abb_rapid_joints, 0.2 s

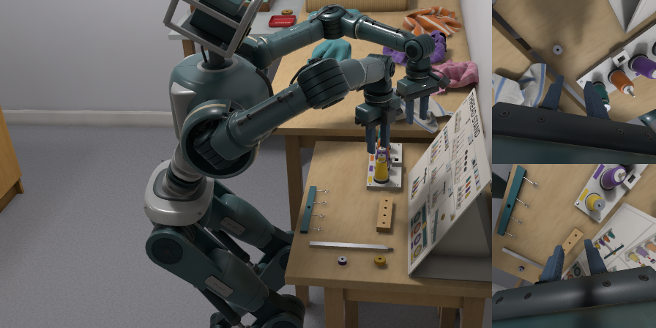R joints 129 20 -120 102 -56 72 116, 417 -63 164, 0 -1 -100, 76 65 0, 34. L joints 102 31 -102 78 101 -87 -14, 543 174 113, 0 1 -100, -86 -51 0, 34. Torso joints 244. Base. Camera 290 -1539 1021, -12 85 -52, 99 8 -9
T_ROB_R: MoveAbsJ [128.6,20.2,-119.5,102.4,-56.2,71.8,116.3], vmax, fine, tool0;
T_ROB_R: g_MoveTo 34.4;
T_ROB_L: MoveAbsJ [102.0,31.4,-101.5,78.3,101.0,-87.4,-13.8], vmax, fine, tool0;
T_ROB_L: g_MoveTo 34.5;
Set_torso [244.2];
Set_base [0.0,0.0,0.0];

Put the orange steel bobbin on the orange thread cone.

T_ROB_R: MoveAbsJ [128.6,20.2,-119.6,102.5,-56.3,71.7,116.3], vmax, fine, tool0;
T_ROB_L: MoveAbsJ [97.9,26.3,-102.4,67.6,99.5,-84.8,-19.5], vmax, fine, tool0;
Set_base [-0.1,0.0,0.0];
